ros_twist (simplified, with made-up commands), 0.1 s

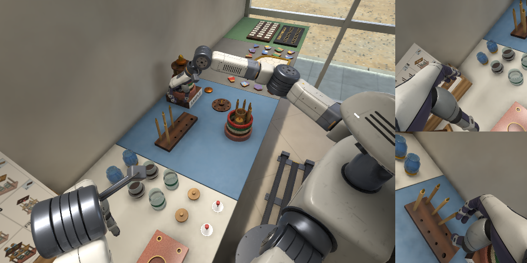R 719 0 207, -1 0 -100, 75 66 -1, 29, tips 15 25 124, 23 69 125, 6 69 125, -10 40 66, -22 39 59. L 411 471 330, 0 0 -100, -100 0 0, 96, tips 15 12 123, 21 -106 124, 4 -106 125, -13 -107 122, -28 -104 102. Base. Camera 122 426 792, 51 -44 -74, -68 -73 -3

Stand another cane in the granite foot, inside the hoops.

right_twist: {linear: {x: 0.096, y: 0.089, z: -0.031}, angular: {x: 0.00, y: 0.01, z: -0.09}}
right_gripper: {position: 0.029}
right_thumb: {thumb_x: 0.000, thumb_y: 0.000, thumb_z: 0.000}
right_index: {index_x: 0.000, index_y: 0.000, index_z: 0.000}
right_middle: {middle_x: 0.000, middle_y: 0.000, middle_z: 0.000}
right_ring: {ring_x: 0.000, ring_y: 0.000, ring_z: 0.000}
right_little: {little_x: 0.000, little_y: 0.000, little_z: 0.000}
left_twist: {linear: {x: 0.000, y: 0.000, z: 0.000}, angular: {x: 0.00, y: 0.00, z: 0.00}}
left_gripper: {position: 0.096}
left_thumb: {thumb_x: 0.000, thumb_y: 0.000, thumb_z: 0.000}
left_index: {index_x: 0.000, index_y: 0.000, index_z: 0.000}
left_middle: {middle_x: 0.000, middle_y: 0.000, middle_z: 0.000}
left_ring: {ring_x: 0.000, ring_y: 0.000, ring_z: 0.000}
left_little: {little_x: 0.000, little_y: 0.000, little_z: 0.000}
cmd_vel: {linear: {x: 0.000, y: 0.000}, angular: {z: 0.00}}
